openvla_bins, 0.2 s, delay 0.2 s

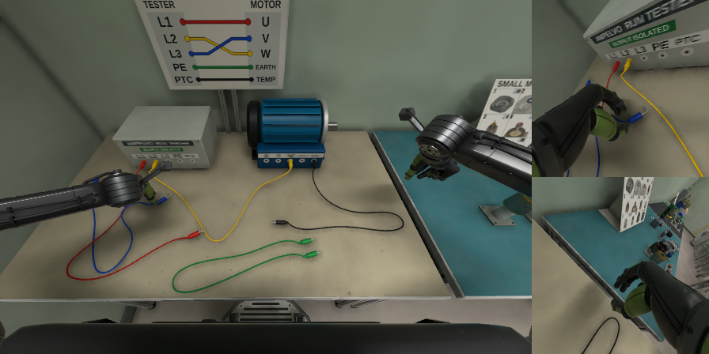R 438 -7 568, -2 56 83, 95 -23 19, 21, tips 15 29 124, 24 65 125, 7 65 125, -10 40 66, -22 39 60. L -372 67 633, 2 56 83, 70 59 -41, 21, tips 15 -29 125, 23 -65 126, 6 -65 125, -10 -40 66, -22 -40 60. Base. Head 0 52. Camera 584, 0 -62 -79

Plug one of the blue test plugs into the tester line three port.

128 128 128 128 128 128 56 128 128 128 128 128 128 128 128 128 128 128 128 128 128 128 129 133 134 128 128 128 55 128 128 128 128 128 128 128 128 128 128 128 128 128 128 128 128 128 128 128 128
